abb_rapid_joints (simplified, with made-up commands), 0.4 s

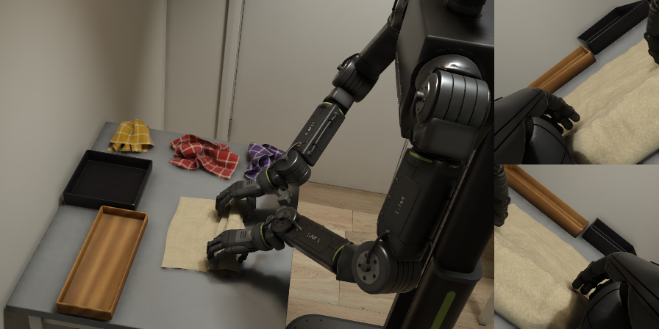R joints 19 23 -77 81 -30 -47 97, 421 -37 22, 19 14 -97, 98 6 20, 54, tips 13 7 104, 18 73 105, 4 75 105, -10 72 102, -22 72 93. L joints 5 25 -57 86 -35 -45 90, 414 100 23, 22 -10 -97, -98 -7 -21, 58, tips 12 -6 105, 17 -78 106, 4 -75 105, -10 -76 103, -23 -74 92. Torso joints 913. Base. Camera 336 1093 1111, 5 -78 -63, -98 -15 11
T_ROB_R: MoveAbsJ [19.3,22.9,-76.8,80.7,-29.8,-47.1,96.6], v10, fine, tool0;
T_ROB_R: g_MoveTo 54.2;
T_ROB_R: Set_thumb [12.8,7.0,104.4];
T_ROB_R: Set_index [17.5,72.8,105.3];
T_ROB_R: Set_middle [3.6,74.8,105.3];
T_ROB_R: Set_ring [-10.2,72.1,102.3];
T_ROB_R: Set_little [-22.3,71.5,92.7];
T_ROB_L: MoveAbsJ [4.9,25.4,-57.0,85.8,-35.0,-44.7,89.5], v10, fine, tool0;
T_ROB_L: g_MoveTo 58.4;
T_ROB_L: Set_thumb [12.4,-5.7,104.7];
T_ROB_L: Set_index [17.2,-78.0,106.2];
T_ROB_L: Set_middle [3.8,-75.4,105.4];
T_ROB_L: Set_ring [-10.1,-75.9,102.5];
T_ROB_L: Set_little [-22.7,-73.9,92.0];
Set_torso [913.3];
Set_base [0.0,0.0,0.0];

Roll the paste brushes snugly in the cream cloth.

T_ROB_R: MoveAbsJ [22.7,22.8,-77.5,80.5,-15.4,-47.4,88.7], v40, fine, tool0;
T_ROB_R: Set_thumb [12.7,6.1,104.4];
T_ROB_R: Set_index [18.5,72.8,105.4];
T_ROB_R: Set_middle [3.6,72.7,105.3];
T_ROB_R: Set_ring [-10.2,73.4,102.3];
T_ROB_R: Set_little [-22.6,75.2,91.8];
T_ROB_L: MoveAbsJ [9.0,26.2,-58.8,86.0,-19.5,-47.0,81.4], v50, fine, tool0;
T_ROB_L: g_MoveTo 59.0;
T_ROB_L: Set_thumb [12.4,-3.1,104.8];
T_ROB_L: Set_index [17.2,-74.6,105.6];
T_ROB_L: Set_middle [3.8,-74.8,105.4];
T_ROB_L: Set_ring [-10.1,-74.9,102.5];
T_ROB_L: Set_little [-23.6,-77.3,90.8];
Set_base [0.0,0.1,0.0];
